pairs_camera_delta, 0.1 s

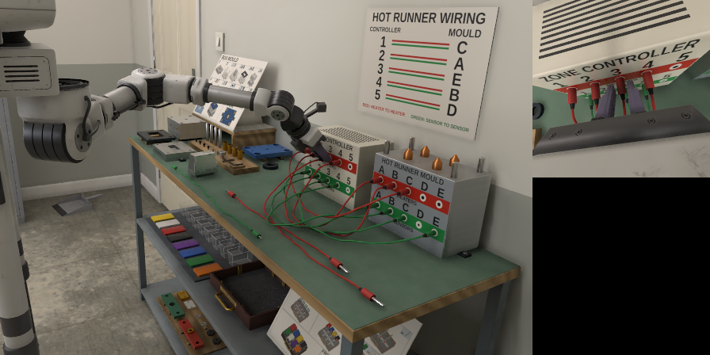R 167 -63 1354, 58 57 58, 51 31 -81, 21. Base. Camera 505, 3 -95 -32

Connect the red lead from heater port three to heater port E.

position x=-4 y=-7 z=-5 rotation rx=+0.0 ry=+0.7 rz=+0.2
